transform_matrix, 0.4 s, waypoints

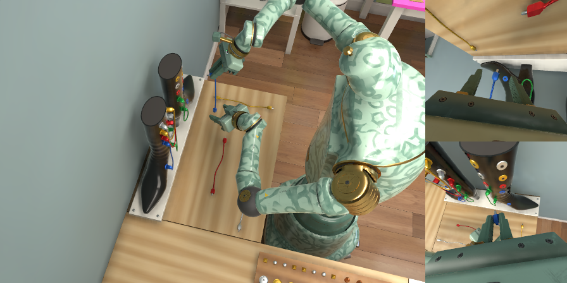R 527 -142 320, 54 22 -82, 37 -93 0, 14. L 498 -126 107, 67 -47 -57, 58 82 0, 60. Base. Camera 348 730 1459, 9 -47 -88, -97 -22 2
right matrix: 0.759 0.371 0.535 0.527 0.301 -0.929 0.217 -0.142 0.578 -0.003 -0.816 0.320; gripper: 0.014
left matrix: -0.471 0.576 0.669 0.498 0.328 0.818 -0.473 -0.126 -0.819 -0.003 -0.574 0.107; gripper: 0.060
base: 0.000 0.000 0.000

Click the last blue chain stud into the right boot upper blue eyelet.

right matrix: 0.769 0.338 0.542 0.519 0.274 -0.941 0.198 -0.131 0.577 -0.004 -0.817 0.319; gripper: 0.000
left matrix: -0.478 0.573 0.666 0.497 0.319 0.820 -0.476 -0.157 -0.818 -0.015 -0.575 0.110
